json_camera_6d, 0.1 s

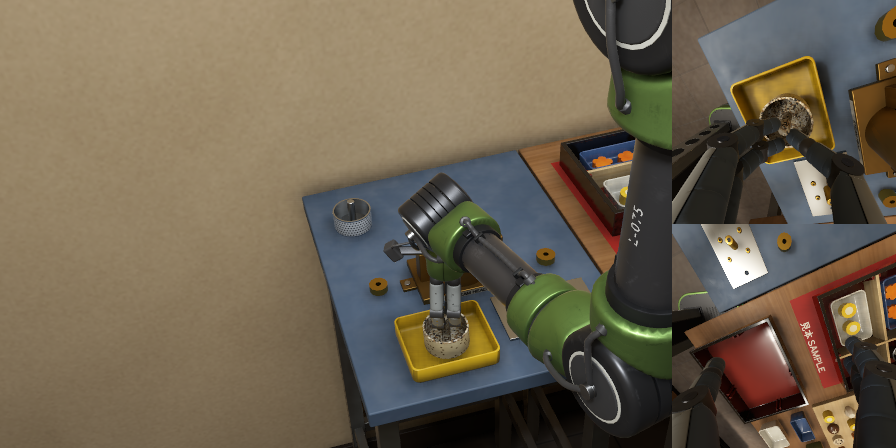R 484 -82 1238, 11 77 63, 10 -64 76, 126, tips 0 -75 146, 12 74 147, -12 74 147. L 162 129 1239, 10 82 57, 22 -57 79, 3, tips 0 11 145, 12 -12 148, -12 -5 145. Base. Camera 965, -11 -77 -63
{"right": {"position": [0.484, -0.082, 1.238], "rotation": [-0.989, 0.026, 0.148, 0.098, -0.637, 0.765], "gripper": 0.126, "thumb": [0.000, -0.075, 0.146], "index": [0.012, 0.074, 0.147], "middle": [-0.012, 0.074, 0.147]}, "left": {"position": [0.162, 0.129, 1.239], "rotation": [-0.971, -0.045, 0.235, 0.218, -0.572, 0.791], "gripper": 0.003, "thumb": [0.000, 0.011, 0.145], "index": [0.012, -0.012, 0.148], "middle": [-0.012, -0.005, 0.145]}, "base": [0.000, 0.000, 0.000]}

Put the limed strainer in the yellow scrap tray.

{"right": {"position": [0.484, -0.082, 1.238], "rotation": [-0.989, 0.026, 0.148, 0.098, -0.637, 0.765], "gripper": 0.126, "thumb": [0.000, -0.075, 0.146], "index": [0.012, 0.074, 0.147], "middle": [-0.012, 0.074, 0.147]}, "left": {"position": [0.162, 0.133, 1.242], "rotation": [-0.971, -0.048, 0.235, 0.219, -0.573, 0.790], "gripper": 0.001, "thumb": [0.000, 0.011, 0.145], "index": [0.012, -0.012, 0.147], "middle": [-0.012, -0.005, 0.145]}, "base": [0.000, 0.000, 0.000]}
